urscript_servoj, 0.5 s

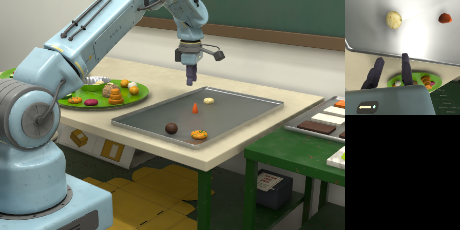R joints 3 54 23 65 -42 77 -115, 701 97 70, 0 0 -100, -92 -40 0, 42. Torso joints 402. Camera -417 -755 435, 73 60 -32, 63 -77 0
servoj([0.0444, 0.9352, 0.4071, 1.1374, -0.7329, 1.3397, -2.0004])
rq_move(106)
set_torso([0.402])

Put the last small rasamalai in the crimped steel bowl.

servoj([0.1403, 0.9714, 0.4308, 1.1332, -0.7594, 1.3129, -2.0658])
set_torso([0.404])
